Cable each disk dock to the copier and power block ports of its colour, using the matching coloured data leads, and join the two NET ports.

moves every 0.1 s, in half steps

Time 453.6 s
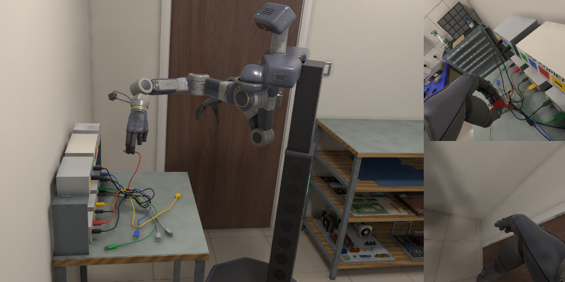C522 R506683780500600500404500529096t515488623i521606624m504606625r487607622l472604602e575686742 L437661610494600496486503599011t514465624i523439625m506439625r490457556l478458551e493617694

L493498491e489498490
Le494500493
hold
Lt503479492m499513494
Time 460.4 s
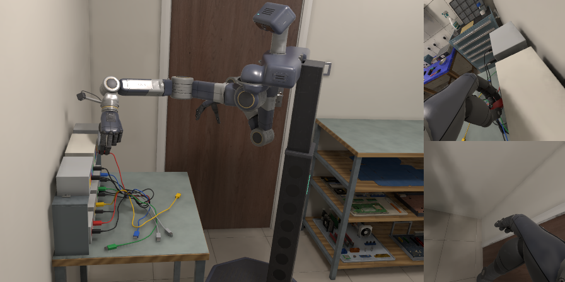C522 R506683780500600500404500529096t515488623i521606624m504606625r487607622l472604602e575686742 L414662606489599496463500593011t513465624i523439625m506439625r490459559l479459554e478616674

L492500499l500500498
L489500500r500499498l500500498
L487500501
L482500502
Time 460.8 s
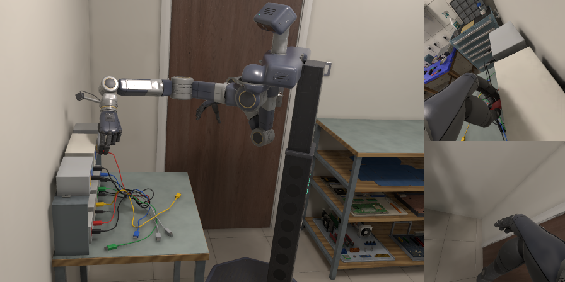C522 R507683780500600500404500529096t515488623i521606624m504606625r487607622l472604602e575686742 L412662606489599496463500593011t510465624i523439625m507439626r490458557l478459552e477616672

L483502500
L485502499t509474489r499499499
L489502500
L491498501
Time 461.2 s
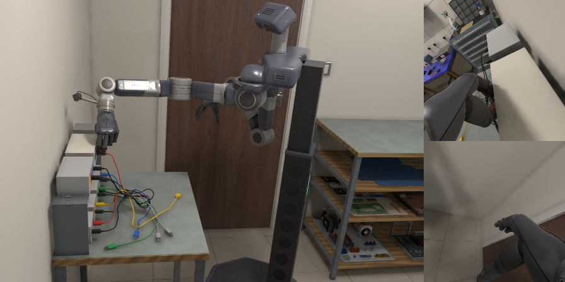C522 R506683780500600500404500529096t515488623i521606624m504606625r487607622l472604602e575686742 L410663606489599496463500593010t511465623i524440625m507439626r490457556l478459551e476616670

L494494498
L496496499t508475489m498516492
hold
L496496500
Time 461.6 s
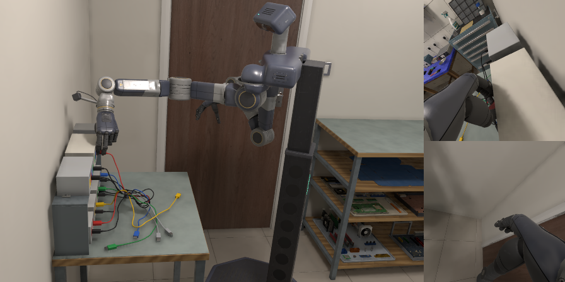C522 R507683780500600500404500529096t515488623i521606624m504606625r487607622l472604602e575686742 L410663606489599496462500593010t513465624i523439625m504439626r489457556l478459551e476616670

hold
hold
L500498500t506478492i499510497m501513494
Lt505484495i499507498m501510495l500499499
